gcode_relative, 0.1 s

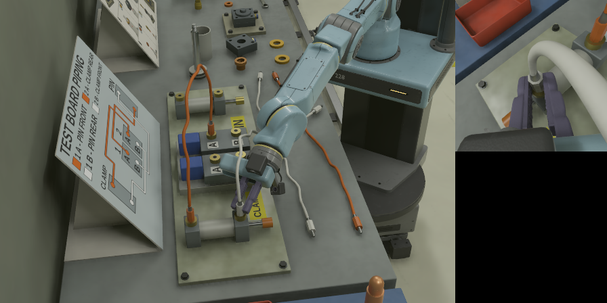R 957 84 83, 90 7 -43, 8 -100 2, 12. Base. Camera 1678 540 909, -64 -44 -63, -53 85 -5

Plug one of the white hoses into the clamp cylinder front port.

G91 G1 X0.0 Y0.0 Z0.0 A0.0 B0.0 C0.0 S26.6
